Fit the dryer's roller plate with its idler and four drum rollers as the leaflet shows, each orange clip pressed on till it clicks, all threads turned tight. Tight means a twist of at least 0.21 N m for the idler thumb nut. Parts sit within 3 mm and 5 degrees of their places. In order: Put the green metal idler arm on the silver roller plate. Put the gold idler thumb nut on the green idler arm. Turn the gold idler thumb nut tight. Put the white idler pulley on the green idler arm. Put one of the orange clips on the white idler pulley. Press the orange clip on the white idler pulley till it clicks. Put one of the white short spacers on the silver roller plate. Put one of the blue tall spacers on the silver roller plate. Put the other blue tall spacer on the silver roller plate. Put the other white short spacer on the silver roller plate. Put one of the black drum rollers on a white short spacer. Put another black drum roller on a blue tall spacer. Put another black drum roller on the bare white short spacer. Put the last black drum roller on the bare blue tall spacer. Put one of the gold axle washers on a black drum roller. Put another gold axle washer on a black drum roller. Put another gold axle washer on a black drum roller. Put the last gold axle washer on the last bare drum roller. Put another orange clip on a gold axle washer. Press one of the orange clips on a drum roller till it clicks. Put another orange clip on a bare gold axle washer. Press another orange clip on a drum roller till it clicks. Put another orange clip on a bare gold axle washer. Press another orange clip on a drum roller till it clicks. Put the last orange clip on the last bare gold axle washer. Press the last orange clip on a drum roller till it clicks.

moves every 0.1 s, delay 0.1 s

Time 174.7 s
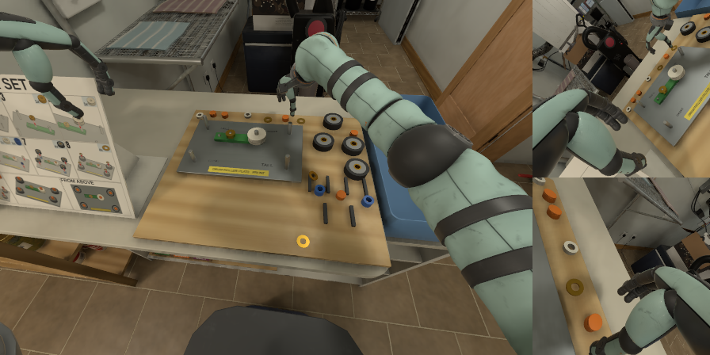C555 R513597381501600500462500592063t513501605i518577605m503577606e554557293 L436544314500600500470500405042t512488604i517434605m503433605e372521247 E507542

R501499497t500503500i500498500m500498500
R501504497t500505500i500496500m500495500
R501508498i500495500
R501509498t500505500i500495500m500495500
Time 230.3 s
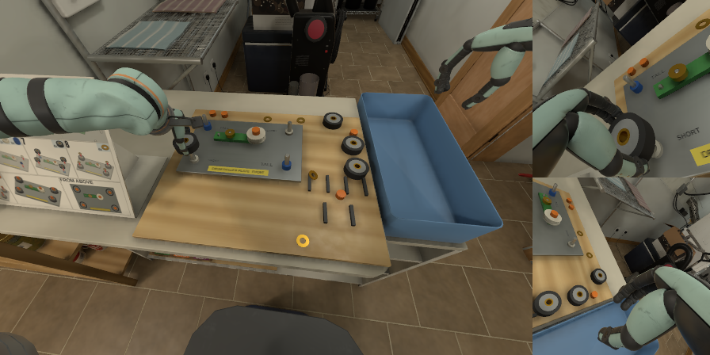C555 R575552323500600500462500592034t512516605i518562605m503562605e625543251 L448590337500600500521500402051t512493605i517430605m503429606e386532283 E507542

hold
hold
hold
hold
L501503499
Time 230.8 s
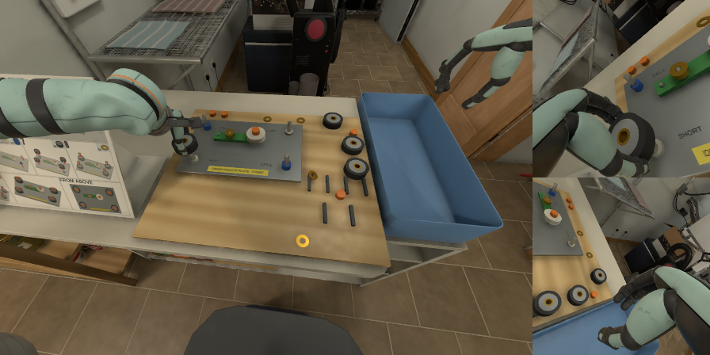C555 R575552322500600500462500592034t512516605i518562605m503562605e625543251 L447590337500600500521500402051t512493605i517430605m503429606e385532282 E507542

L502508500
L501508500
L500504499
L500502499
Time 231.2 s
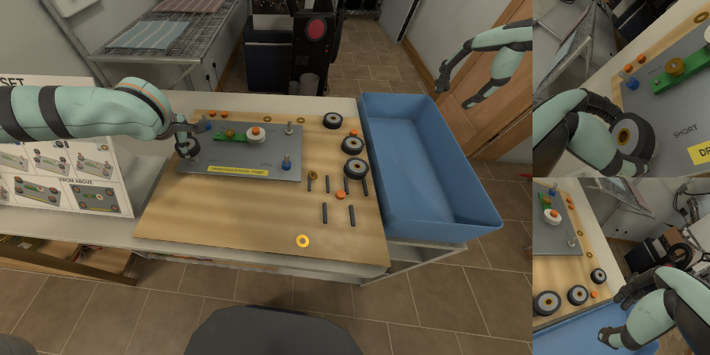C555 R575552323500600500462500592034t512516605i518562605m503562605e625543251 L448593337500600500521500402051t512493605i517430605m503429606e386533283 E507542

L500502499
hold
hold
L500499499
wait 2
